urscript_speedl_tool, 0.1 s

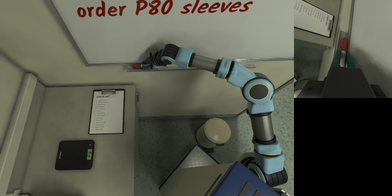R -32 786 541, -48 81 34, -7 -42 91, 21. Camera 1067, -2 92 40, 100 2 0

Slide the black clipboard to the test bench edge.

speedl(in_tool([0.009, -0.014, -0.112, 0.00, 0.00, 0.00]), a=5)
rq_move(187)
